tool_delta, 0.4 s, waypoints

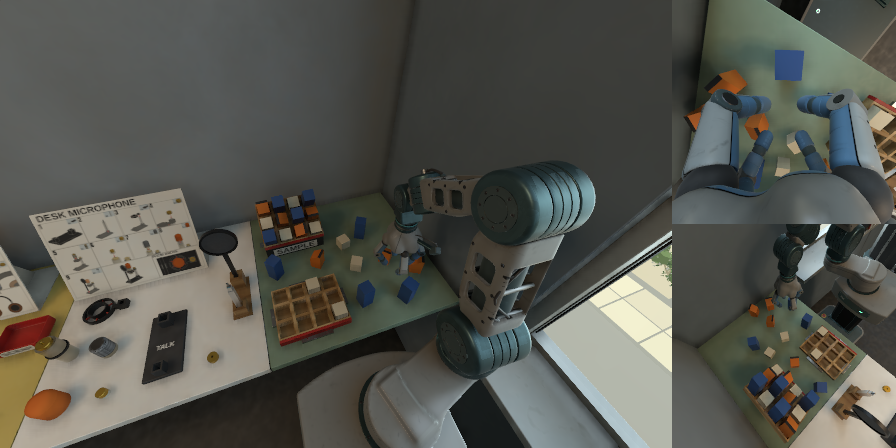R 192 642 464, 3 100 0, -100 3 0, 53, tips 0 -36 157, 37 0 157, 0 36 157, -36 0 157. Base. Camera 780, 0 72 70, 100 0 0

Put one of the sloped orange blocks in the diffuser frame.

R439406530496500518499t500500500i500500500m500500500r500500500
